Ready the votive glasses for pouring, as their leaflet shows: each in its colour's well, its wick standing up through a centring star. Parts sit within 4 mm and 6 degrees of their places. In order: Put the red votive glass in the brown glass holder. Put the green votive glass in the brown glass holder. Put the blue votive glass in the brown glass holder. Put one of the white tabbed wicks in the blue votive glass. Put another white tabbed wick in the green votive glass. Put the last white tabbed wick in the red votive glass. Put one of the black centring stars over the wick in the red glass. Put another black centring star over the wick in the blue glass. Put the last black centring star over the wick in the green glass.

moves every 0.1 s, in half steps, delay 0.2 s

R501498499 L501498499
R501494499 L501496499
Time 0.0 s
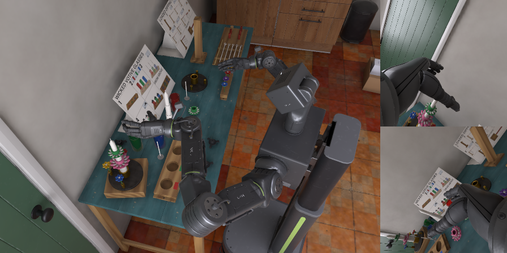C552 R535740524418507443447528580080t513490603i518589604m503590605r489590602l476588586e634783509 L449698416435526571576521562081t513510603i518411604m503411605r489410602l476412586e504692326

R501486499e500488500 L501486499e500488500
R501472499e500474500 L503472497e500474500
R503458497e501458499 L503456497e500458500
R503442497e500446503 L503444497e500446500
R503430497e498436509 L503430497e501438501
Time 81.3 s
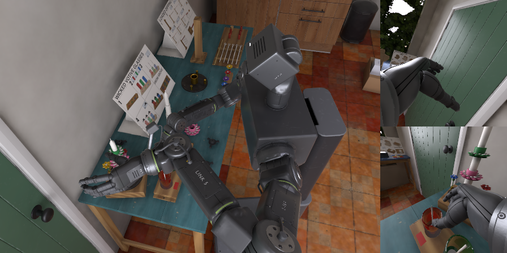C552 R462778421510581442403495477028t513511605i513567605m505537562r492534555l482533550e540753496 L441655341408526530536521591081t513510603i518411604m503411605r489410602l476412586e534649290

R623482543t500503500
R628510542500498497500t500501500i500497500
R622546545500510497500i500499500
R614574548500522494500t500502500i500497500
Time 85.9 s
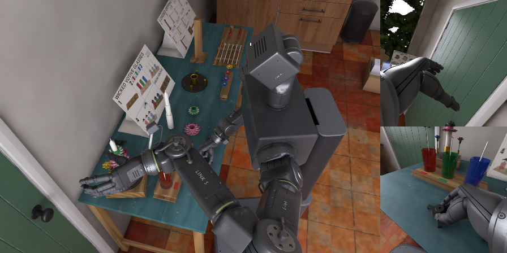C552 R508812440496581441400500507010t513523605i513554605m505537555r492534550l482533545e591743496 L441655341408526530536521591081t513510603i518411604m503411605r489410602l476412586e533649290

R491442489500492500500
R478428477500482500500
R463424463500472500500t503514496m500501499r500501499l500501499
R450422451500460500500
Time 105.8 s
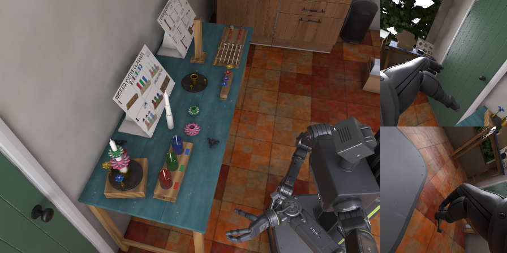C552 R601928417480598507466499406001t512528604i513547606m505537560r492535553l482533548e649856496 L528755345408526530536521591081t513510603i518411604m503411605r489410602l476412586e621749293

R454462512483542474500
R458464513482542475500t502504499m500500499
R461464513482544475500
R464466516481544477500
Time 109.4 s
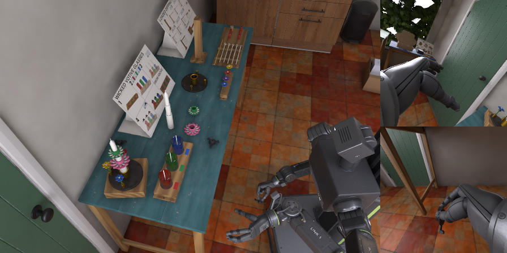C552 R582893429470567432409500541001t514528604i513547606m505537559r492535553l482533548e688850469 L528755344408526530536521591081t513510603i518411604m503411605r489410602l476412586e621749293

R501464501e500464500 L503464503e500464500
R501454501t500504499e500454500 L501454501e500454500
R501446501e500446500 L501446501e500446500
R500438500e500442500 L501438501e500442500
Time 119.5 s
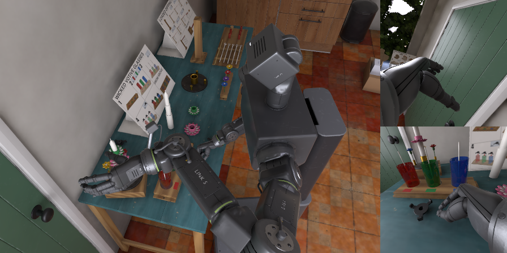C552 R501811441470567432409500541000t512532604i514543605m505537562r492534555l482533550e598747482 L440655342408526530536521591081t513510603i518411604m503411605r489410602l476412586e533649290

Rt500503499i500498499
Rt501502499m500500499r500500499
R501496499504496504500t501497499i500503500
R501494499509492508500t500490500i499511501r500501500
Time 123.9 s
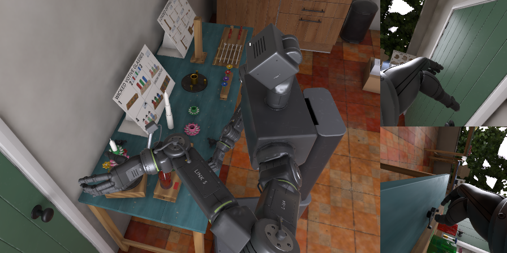C552 R508807428419558488514499401015t513520604i513558605m505537563r492534556l482533550e576742508 L440655342408526530536521591081t513510603i518411604m503411605r489410602l476412586e533649290

hold
R499504499
R494510497
R487518496
R483524495
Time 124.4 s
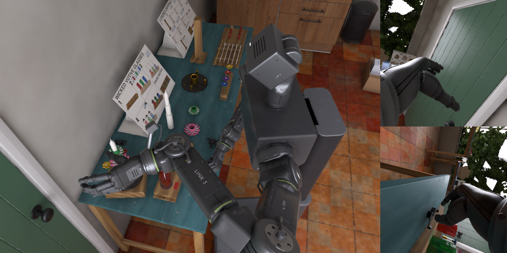C552 R507808428419557488515500401015t513520604i513558605m505537563r492534556l482533550e576743507 L440655342408526530536521591081t513510603i518411604m503411605r489410602l476412586e533649290

R481524496
R484520496
hold
hold
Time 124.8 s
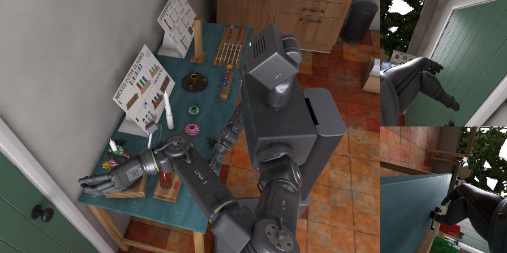C552 R505811427419557488515500401015t513520604i513558605m505537563r492534556l482533550e574745505 L440655342408526530536521591081t513510603i518411604m503411605r489410602l476412586e533649290

hold
Rt500503500i500497500
Rt500505500i500495500
hold
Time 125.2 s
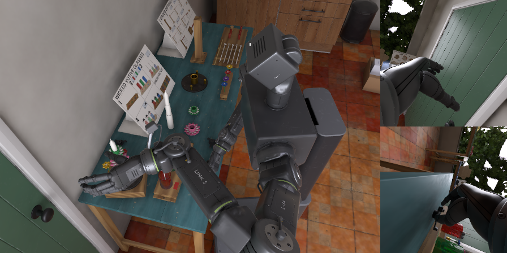C552 R504812427419557488515499401013t513521604i513557605m505537563r492534556l482533550e573746505 L440655342408526530536521591081t513510603i518411604m503411605r489410602l476412586e533649290

Rt500504500i500495500
Rt500503500i500495500
Rt500503500i500495500
Rt500503500i501494500
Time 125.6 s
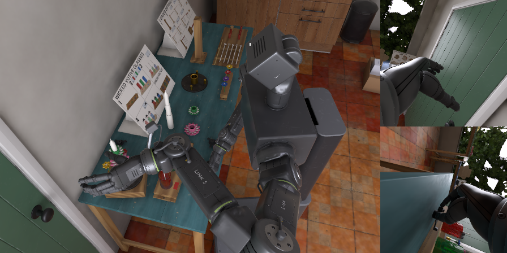C552 R504812427419557488515500401005t513526604i513551606m505537563r492534556l482533550e573746505 L440655342408526530536521591081t513510603i518411604m503411605r489410602l476412586e533649290

Rt500504500i501494500
Rt500504500i501494500
Rt500502499i500496498m500500499r500500499
Rt500502499m500500498r500500498l501500499
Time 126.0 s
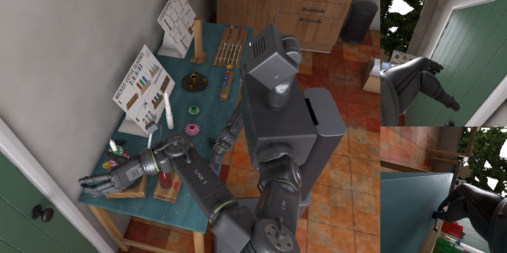C552 R504812427419557488515500401002t513528605i514548606m505537563r492534556l482533550e573746505 L440655342408526530536521591081t513510603i518411604m503411605r489410602l476412586e533649290

Ri500498498m500500497l501500498
Rr500500498
hold
hold
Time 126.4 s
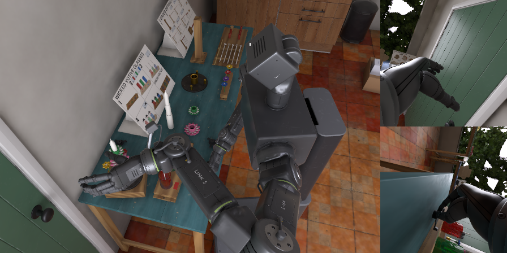C552 R504812427419557488515500401002t513527604i513547605m505537560r492533553l483533548e573746505 L440655342408526530536521591081t513510603i518411604m503411605r489410602l476412586e533649290

hold
R503500500
hold
R504500501
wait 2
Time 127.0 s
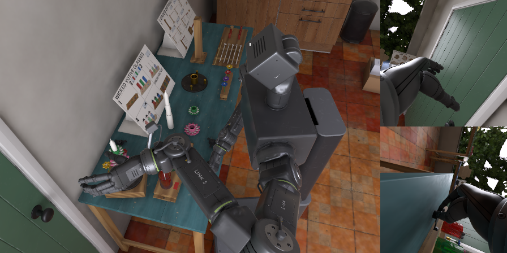C552 R504812427419557488515500401002t513527604i513547605m505537560r492533553l483533548e573746505 L440655342408526530536521591081t513510603i518411604m503411605r489410602l476412586e533649290

hold
R501492501
R500486500501502499500
R499476499501506493500
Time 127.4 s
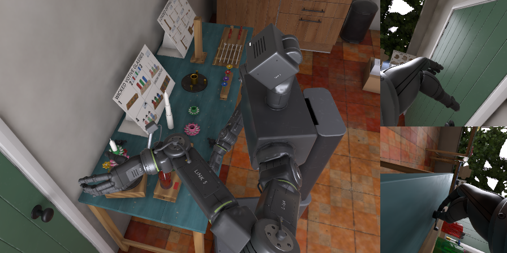C552 R504812427419557488515500401002t513527604i513547605m505537560r492533553l483533548e573746505 L440655342408526530536521591081t513510603i518411604m503411605r489410602l476412586e533649290

R497470497502510486500
R496468496502516474500
R496470499501520466500
R496474499503524459500
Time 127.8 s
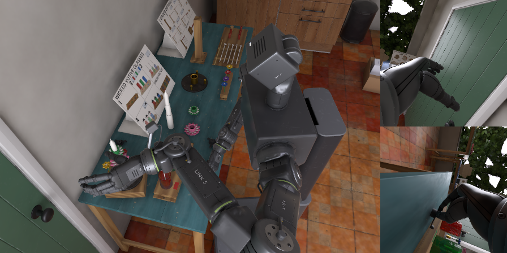C552 R503808427422562492510500401002t513527604i513547605m505537560r492533553l483533548e568744509 L440655342408526530536521591081t513510603i518411604m503411605r489410602l476412586e533649290

R496476499503528456500
R496478496501530455500
R496478496498530455500t501503499i500498500m500500499r500501499l500500499
R496480496494530456500
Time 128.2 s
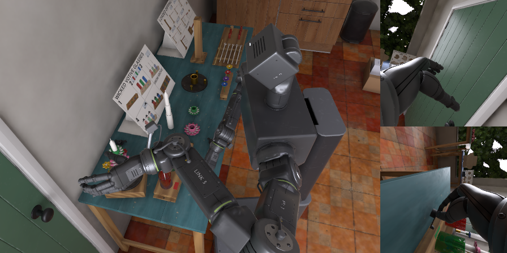C552 R503805427437578502496500400002t513527604i513547605m505537560r492533553l483533548e557742512 L440655342408526530536521591081t513510603i518411604m503411605r489410602l476412586e533649290

R494480497493532458500
R494482497491534459500
R491482498491534459500
R491482498488536459500
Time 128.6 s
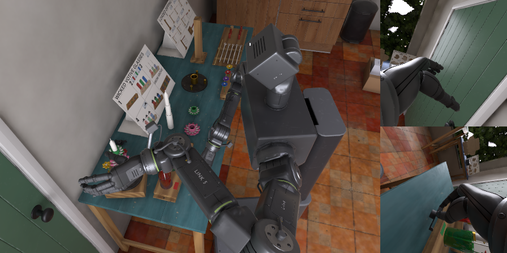C552 R502803426458590508479499402002t513528604i513548606m505537559r492534552l482533547e552743512 L440655342408526530536521591081t513510603i518411604m503411605r489410602l476412586e533649290

R491484498487536461500
R493486499484536464500
R492486500484536464500
R492488500482536464500
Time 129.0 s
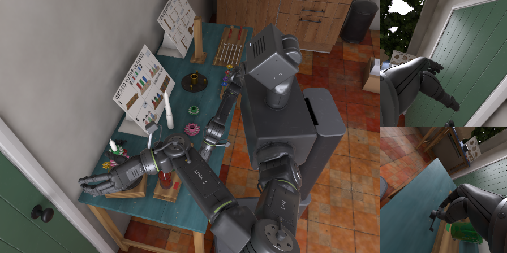C552 R501800426482598508458499409002t513528604i513548606m505537559r492534552l482533547e550744510 L440655342408526530536521591081t513510603i518411604m503411605r489410602l476412586e533649290

R492490500480538465500
R493492502478538468500
R493492502476538470500
R494492503475538471500
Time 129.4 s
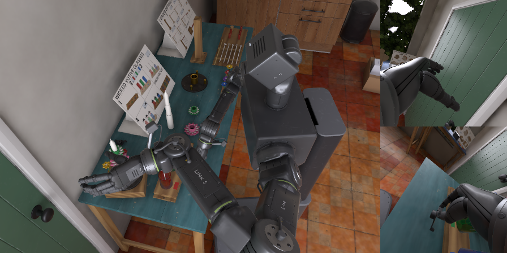C552 R501799426501600499441499419002t513528604i513548606m505537559r492534552l482533547e549744510 L440655342408526530536521591081t513510603i518411604m503411605r489410602l476412586e533649290

R494494503475538471500
R494496503473538473500
R494498503472538474500
R494498503469540477500
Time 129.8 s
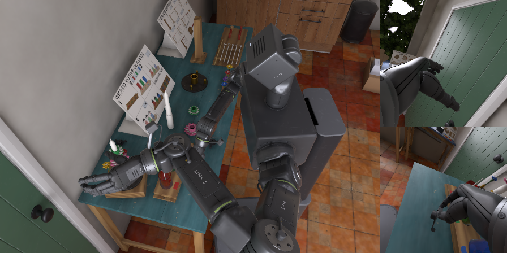C552 R500798426513598485427500431002t513528604i513548606m505537559r492534552l482533547e551744510 L440655342408526530536521591081t513510603i518411604m503411605r489410602l476412586e533649290

R496498504469540480500
R496500504469540480500
R496502504468540481500
R497502503467540483500
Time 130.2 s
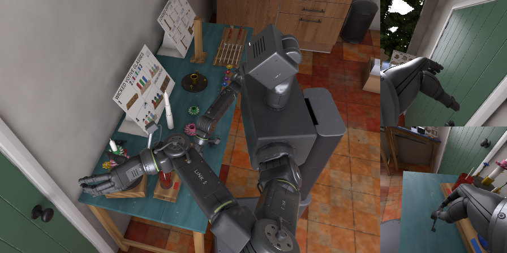C552 R499798426520592466415499448002t513528604i513548606m505537559r492534552l482533547e555743511 L440655342408526530536521591081t513510603i518411604m503411605r489410602l476412586e533649290

R499502504466540487500
R499502504466540487500
R499502504466540490500
R499504504464540491500
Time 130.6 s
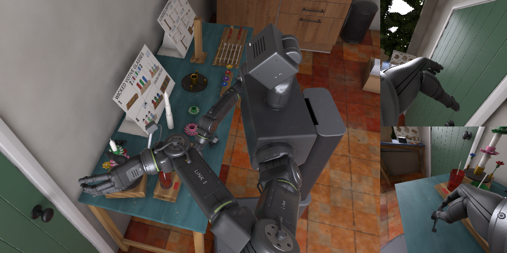C552 R499798425518583446405499467002t513528604i513548606m505537559r492534552l482533547e562744510 L440655342408526530536521591081t513510603i518411604m503411605r489410602l476412586e533649290

R500506503464540494500
R500506503463540496500
R501508501465540497500
R501508501465540500500
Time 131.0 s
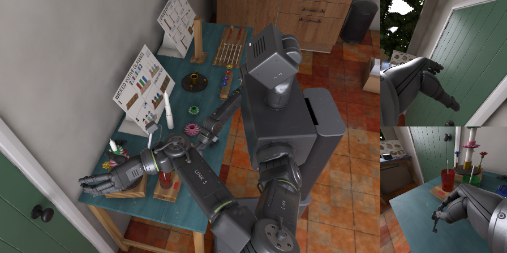C552 R498798425508570429401499488002t513528604i513548606m505537559r492534552l482533547e570745507 L440655342408526530536521591081t513510603i518411604m503411605r489410602l476412586e533649290

R503512503465542500500
R503514503465542503500t499502500
R504518501465542506500
R503520500466540507500
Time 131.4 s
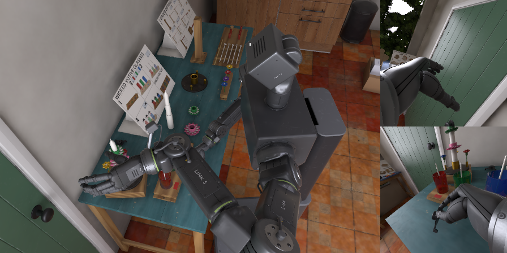C552 R497799425492555417400499510002t513528604i513548606m505537559r492534552l482533547e578747501 L440655342408526530536521591081t513510603i518411604m503411605r489410602l476412586e533649290

R503520500468538508500t500503500i501496499
R503518500473532505500
R503514500479524505500
hold
